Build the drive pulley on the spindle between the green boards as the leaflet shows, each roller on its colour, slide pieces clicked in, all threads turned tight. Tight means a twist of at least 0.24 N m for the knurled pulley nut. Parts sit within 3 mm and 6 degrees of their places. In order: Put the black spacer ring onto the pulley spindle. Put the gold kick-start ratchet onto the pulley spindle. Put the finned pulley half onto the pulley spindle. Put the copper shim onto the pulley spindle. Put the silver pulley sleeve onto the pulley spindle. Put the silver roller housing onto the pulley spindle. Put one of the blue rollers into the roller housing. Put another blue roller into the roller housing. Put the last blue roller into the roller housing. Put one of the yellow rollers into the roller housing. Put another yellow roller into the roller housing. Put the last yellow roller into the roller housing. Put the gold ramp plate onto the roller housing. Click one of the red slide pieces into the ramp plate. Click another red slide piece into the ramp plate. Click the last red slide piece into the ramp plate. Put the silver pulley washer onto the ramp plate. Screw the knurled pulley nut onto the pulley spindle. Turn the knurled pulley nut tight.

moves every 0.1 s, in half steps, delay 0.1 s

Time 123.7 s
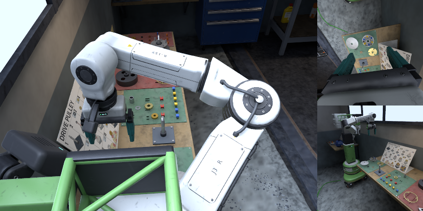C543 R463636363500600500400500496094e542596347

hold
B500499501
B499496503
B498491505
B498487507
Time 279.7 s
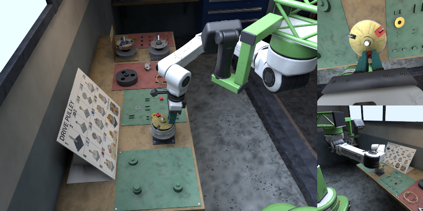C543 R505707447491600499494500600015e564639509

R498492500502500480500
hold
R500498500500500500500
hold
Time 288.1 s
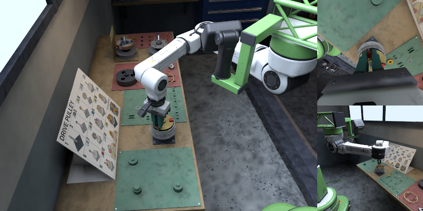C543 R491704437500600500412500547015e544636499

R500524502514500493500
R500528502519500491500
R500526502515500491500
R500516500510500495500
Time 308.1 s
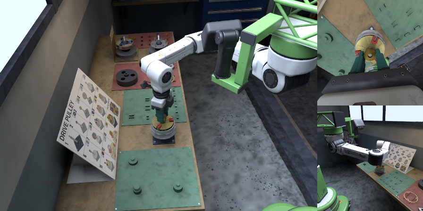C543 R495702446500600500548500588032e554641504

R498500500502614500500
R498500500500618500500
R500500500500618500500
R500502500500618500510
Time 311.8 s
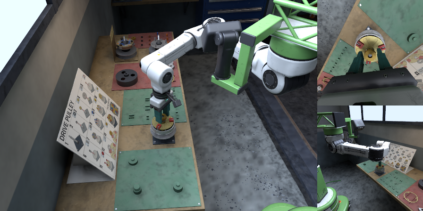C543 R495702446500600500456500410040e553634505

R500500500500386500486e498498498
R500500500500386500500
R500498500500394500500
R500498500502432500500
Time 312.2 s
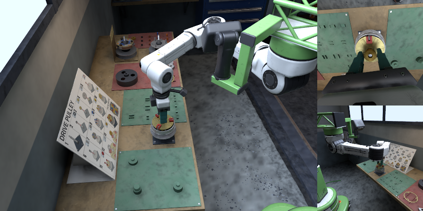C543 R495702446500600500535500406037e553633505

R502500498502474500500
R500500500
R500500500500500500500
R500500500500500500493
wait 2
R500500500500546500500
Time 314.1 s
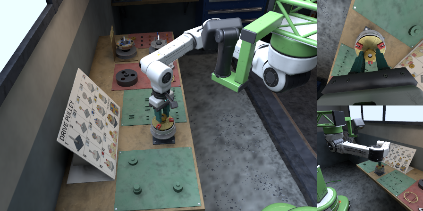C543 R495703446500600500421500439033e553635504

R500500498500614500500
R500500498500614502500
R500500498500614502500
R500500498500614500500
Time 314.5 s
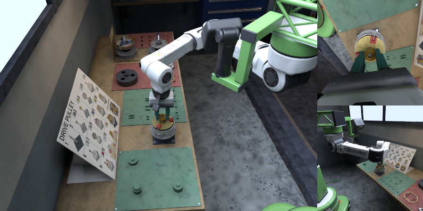C543 R495703446500600500403500526033e553636504

R498500498500614500500
R498500498500614500504e502518502
R500500500500616500500
R500500500500616502500
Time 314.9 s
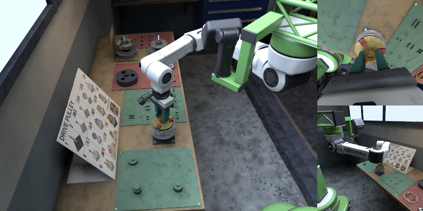C543 R495703446500600500455500589033e553639504

R500500500500614502500
R500500500500614500500
R500500500500614500500
R500500500500614500500e502520498
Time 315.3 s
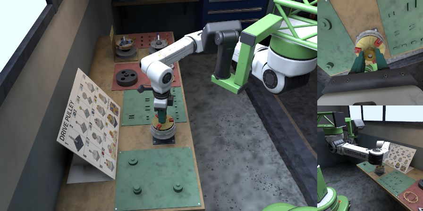C543 R495703446500600500526500597033e554641504

R500500500500614500500
R500500500500614500500
R500500498500616500500
R500500498500616500500
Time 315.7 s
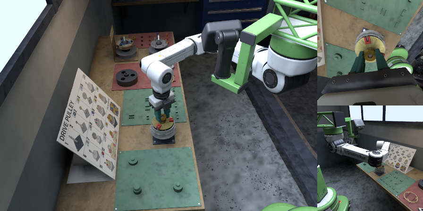C543 R495703446500600500593500536032e554645504

R500500498500614500510
R500500500500614500508
R500500500500606500500e502524496
R500500500500568500500
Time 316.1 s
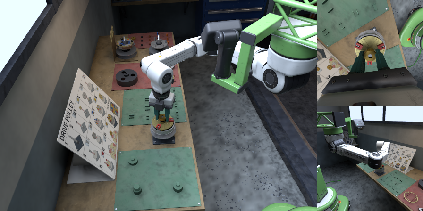C543 R495703446500600500589500455032e555649503

R500500498500526500500
hold
hold
R500498500
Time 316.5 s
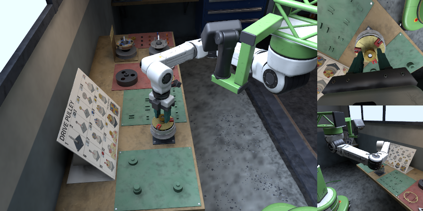C543 R495703446500600500578500438040e554650503

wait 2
R500500500
hold
R500500500500492500500
R500500500500454500500
R500500500500412500500
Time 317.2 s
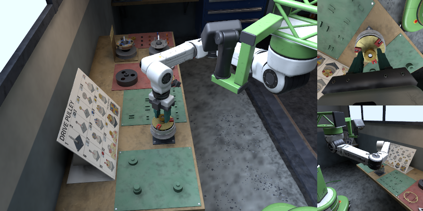C543 R495703446500600500586500449041e554649503

R500498500500390500500
R500498500500386500500
R502500500500386500500
R502500498498386500500
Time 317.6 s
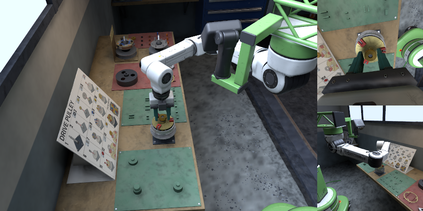C543 R495703446500600500596500528041e554644504

R500498500500386500500
R500498500500386500500e500492502
R500500500500386500500
R500500500500386500500
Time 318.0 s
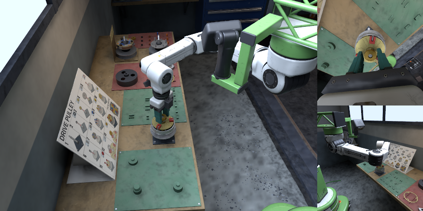C543 R495703446500600500544500590041e554642504

R500498500500386500500
R500498500500386500500
R500500500500386500500
R500500500500386500500
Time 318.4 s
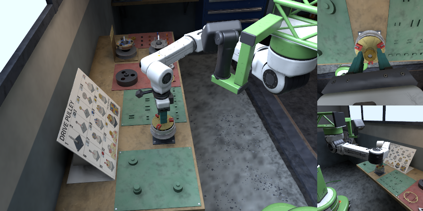C543 R495703446500600501463499593041e553638504

R500500500498386500500e500494500
R502498500500386500500
R500498500500386500500
R500498500500386500500
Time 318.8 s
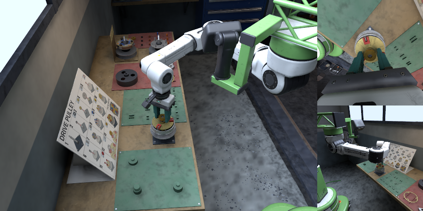C543 R495703446500600500410499544041e553637505

R500500500500386500500
R502500498500386500500e500496500
R500500498500386500500
R500500500500386500500
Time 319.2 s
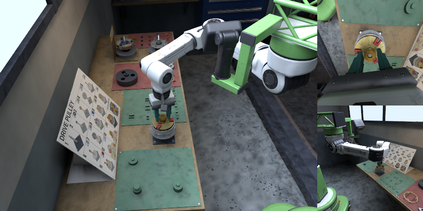C543 R495703446500600500411500454041e553635504

R500500500500386500500
R500498500500384500500e498498498
R500498500500384500500
R500500500500386500486
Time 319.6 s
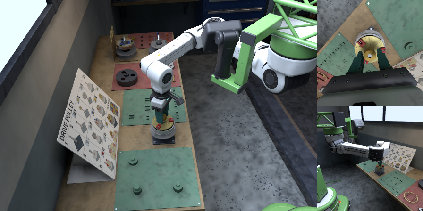C543 R495703446500600500476500403041e553634505

R500500500502386500500
R500500500502394500500
R502498500500432500500
hold
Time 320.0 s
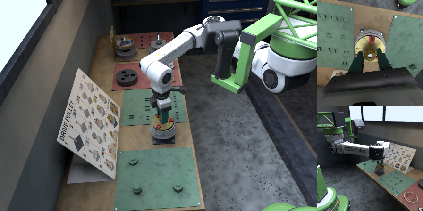C543 R495703446500600500541500409037e552632504

R500498500500496500500
hold
R500500500500500500493
R500500500500500500504
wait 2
R500500500500546500500
R500500500500594500500e500508500
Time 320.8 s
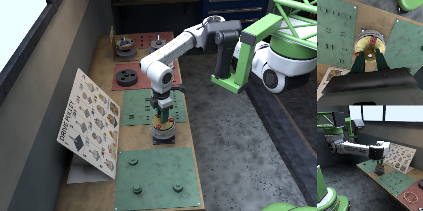C543 R495703446500600500546500411032e553632504

R500500500500614500500
R500500500500614500500
R500500500500614500500e500510498
R500500500500614500500
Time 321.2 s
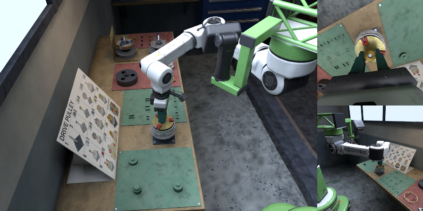C543 R495703446500600500463500407032e553634504

R500500500500614500500
R500500500500614500500
R500500500500614500500
R500500500500614500500
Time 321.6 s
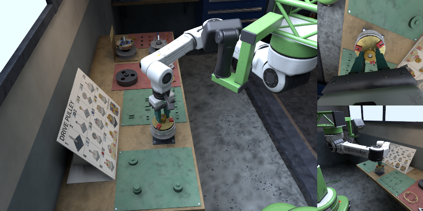C543 R495703446500600500407500464032e553635504

R500500500500614500500
R500500500500616500500
R500500500500616500500e500518498
R500500500500614500500
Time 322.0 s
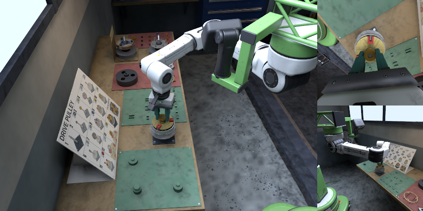C543 R495703446500600500411500546032e553638504

R500500500500614500500
R500500500500614500500
R498500500500614500500
R498500500500614500500
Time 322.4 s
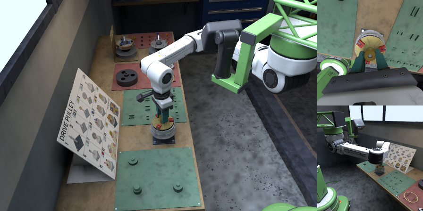C543 R495703446500600500474500597032e554640504

R498500500500614500500
R498500500500616500500e500516498
R500500500500616500500
R500498500500614500500
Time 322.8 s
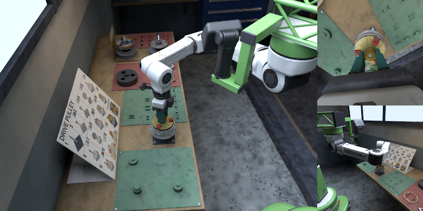C543 R495703446500600500555500584032e554643504

R500498500502614500500
R498498500502614500500e498518496
R498498500500614500500
R500498500500614500510
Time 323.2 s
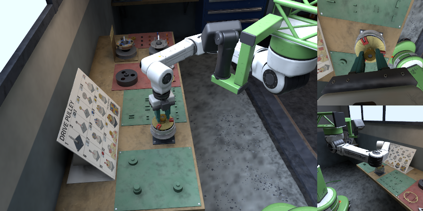C543 R495703446500600500599500516032e554646504

R500498500500616500508
R500498500500608500500
R500498500500568500500
hold
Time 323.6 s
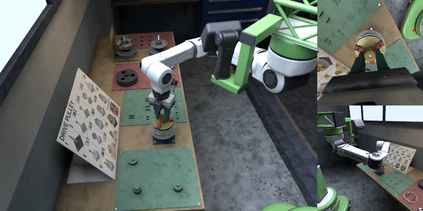C543 R495703446500600500585500447036e554648504

R500500500500504500500
hold
hold
hold
R500500498500454500500
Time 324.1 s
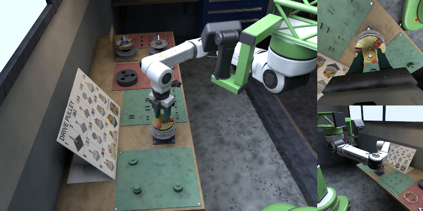C543 R495703446500600500578500438040e554649504

R500500498500406500500
R500500500500386500500e500490502
R502500500500386500500
R500500500500386500500
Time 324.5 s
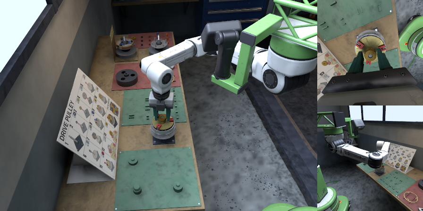C543 R495703446500600500600500507040e554646504

R500498500500386500500
R500498500500386500500
R500498500500386500500
R500500500500386500500
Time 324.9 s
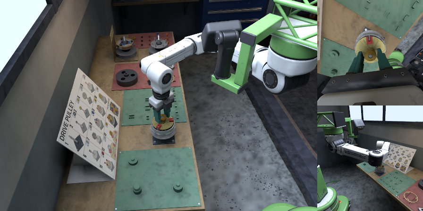C543 R495703446500600500561500579040e554642504

R500500500500386500500
R500500500500386500500e500496500
R502498500500386500500
R502498500500386500500
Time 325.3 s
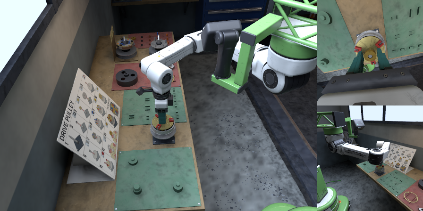C543 R495703446500600500493500600040e553640504

R500500500500386500500
R500500500500386500500
R500498500500386500500
R500498500500386498500
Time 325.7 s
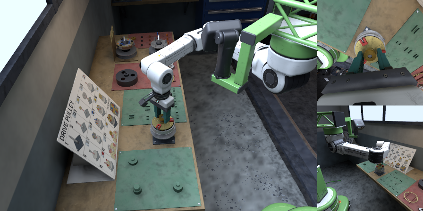C543 R495703446500600501415499553040e553637504

R500500500500386498500e500494502
R500500500498384500500
R500498498498384500500
R500498498500386500500
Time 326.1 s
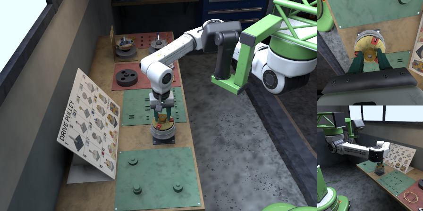C543 R495703446500600500404500472040e553635505

R500500500500386500500
R500500500500386500500
R500500500500386500500
R502500500500386500500
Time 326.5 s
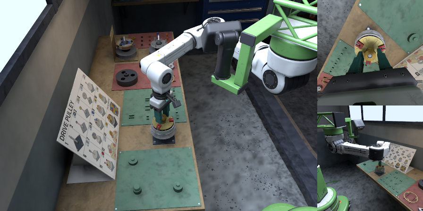C543 R495703446500600500456500410040e553633504

R502498500500386500486e500498500
R500498500500386500500
R500498500500394500500
R500498500500432500500
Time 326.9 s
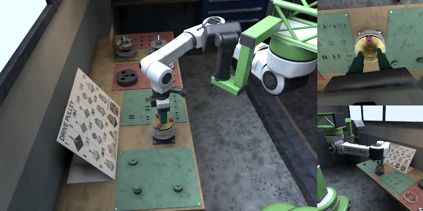C543 R495703446500600500535500406039e553633504

R500500500500474500500
hold
hold
R500500500500500500493
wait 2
R500500500500546500500
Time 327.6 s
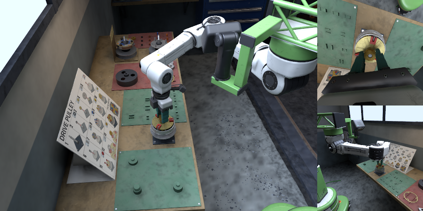C543 R495703446500600500546500411033e553632504

R500500500500594500500
R500500500500614500500
R500500500500614500500
R500500500500614500500
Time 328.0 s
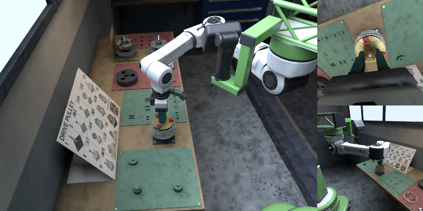C543 R495703446500600500473500404033e553633504

R500500500500614500500e502510500
R500500500500614500500
R500500500500614500500
R500500500500614500500
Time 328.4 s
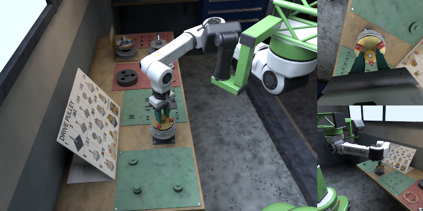C543 R495703446500600500411500455033e553634505

R500500500500614500500
R500500498500614500500
R500500498500610500500
R500500498500584500500
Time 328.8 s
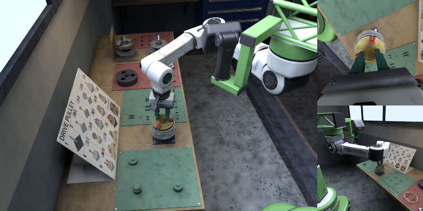C543 R495703446500600500403500526033e553634505

R500500500500556500500e498510502
R500500500500542500500
R500500500500538500500
R498500500500538500500
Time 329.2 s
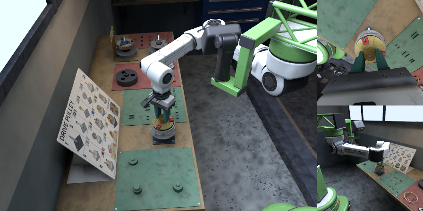C543 R495703446500600500425500566033e553636505

R498500498500542500500
R498500498500568500500
R498500500500596500500
R498500500500610500500e502514500
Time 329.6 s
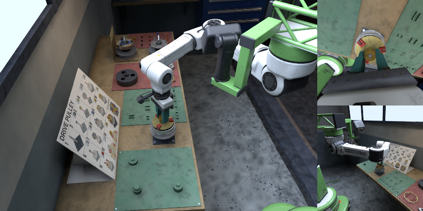C543 R496703446500600500455500589033e553636504

R498500500500614502500
R498500500500616502500
R498500500500614502500
R498500500500614500500
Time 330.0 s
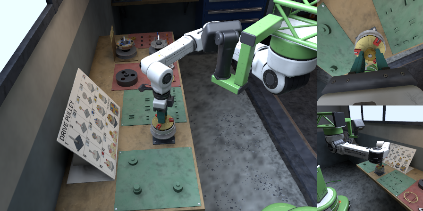C543 R496703446500600500536500593033e553638504

R498500500500610500500
R498500500500584500500
R498500500500556500500
R498500500500542500500
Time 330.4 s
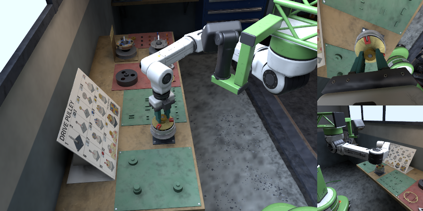C543 R495703446500600500589500546033e554640504

R500500500500538500500
R500500500500538500500
R500500500500542500500
R498500500500568500500
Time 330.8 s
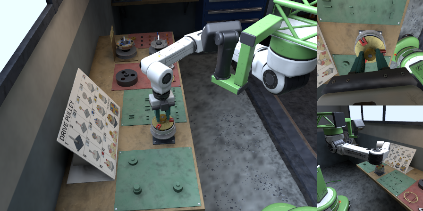C543 R495703446500600500598500518033e554640504

R500500500502596500510
R500500500502612500507
R500500500500606500500
R500500500500568500500
